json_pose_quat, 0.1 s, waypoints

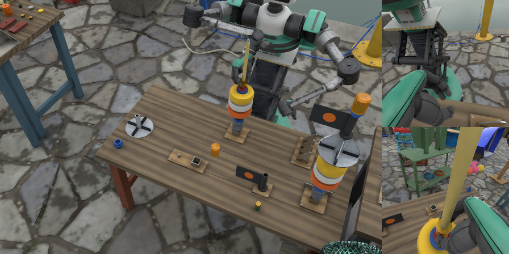R 461 -3 386, 33 32 -89, 69 -73 0, 24, tips 14 25 125, 24 63 126, 6 65 126, -10 42 56, -22 41 51. L 371 257 187, -22 40 -89, 87 49 1, 18, tips 15 -30 124, 23 -63 125, 6 -64 125, -10 -40 66, -21 -39 60. Base. Camera 1692 353 1523, -58 -30 -76, -44 90 -2
{"right": {"position": [0.461, -0.003, 0.386], "rotation": [0.089, -0.903, -0.359, -0.220], "gripper": 0.024, "thumb": [0.014, 0.025, 0.125], "index": [0.024, 0.063, 0.126], "middle": [0.006, 0.065, 0.126], "ring": [-0.010, 0.042, 0.056], "little": [-0.022, 0.041, 0.051]}, "left": {"position": [0.371, 0.257, 0.187], "rotation": [0.202, -0.492, -0.838, -0.123], "gripper": 0.018, "thumb": [0.015, -0.030, 0.124], "index": [0.023, -0.063, 0.125], "middle": [0.006, -0.064, 0.125], "ring": [-0.010, -0.040, 0.066], "little": [-0.021, -0.039, 0.060]}, "base": [0.000, 0.000, 0.000]}

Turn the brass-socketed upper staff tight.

{"right": {"position": [0.460, -0.005, 0.385], "rotation": [0.151, -0.754, -0.612, -0.183], "gripper": 0.034, "thumb": [0.015, 0.019, 0.125], "index": [0.024, 0.073, 0.126], "middle": [0.006, 0.073, 0.126], "ring": [-0.010, 0.041, 0.058], "little": [-0.021, 0.040, 0.051]}, "left": {"position": [0.370, 0.256, 0.186], "rotation": [0.203, -0.492, -0.837, -0.123]}, "base": [0.000, 0.000, 0.001]}
